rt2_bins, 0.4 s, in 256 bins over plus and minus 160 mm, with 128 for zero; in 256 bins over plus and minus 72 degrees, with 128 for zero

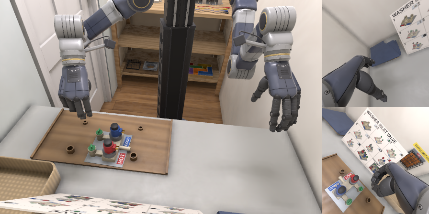R 464 -404 205, 0 0 -100, 100 1 0, 0, tips 16 43 120, 23 55 123, 6 56 123, -10 40 63, -21 39 57. L 582 80 257, 1 -1 -100, -100 2 -2, 96, tips 15 12 123, 21 -106 124, 4 -106 125, -13 -107 122, -28 -104 102. Base. Camera 965 -286 657, -73 15 -67, 17 99 4

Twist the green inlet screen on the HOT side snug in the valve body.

0 134 120 128 128 128 128 213 127 122 130 128 132 129 128 131 129 128 128 129 128 128 129 128 128 128 128 128 128 0 128 128 128 128 128 128 128 128 128 128 128 128 128 128 128 128 128 128
